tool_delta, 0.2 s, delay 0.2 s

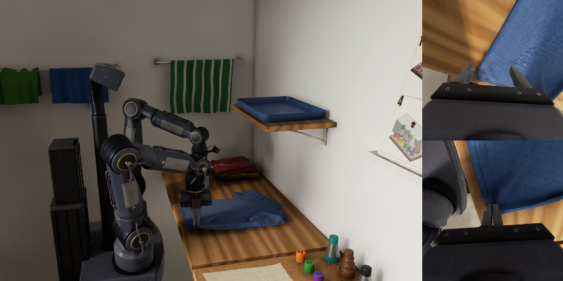R -63 679 1309, 0 100 6, 99 -1 14, 2. L -52 649 1579, 1 100 0, 52 -1 -85, 81. Base. Camera 729, 0 27 96, 100 1 0

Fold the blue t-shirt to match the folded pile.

R515500493501478501498 L549473495499502472489 B500500500
